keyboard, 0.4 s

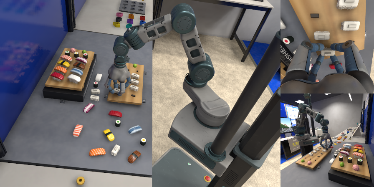R -13 801 896, 0 100 0, 41 0 -91, 35, tips 0 -26 157, 27 0 157, 0 27 157, -27 0 157. Base. Camera 1660, 9 67 74, 99 -13 0

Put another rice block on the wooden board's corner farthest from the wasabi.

> f3 x14
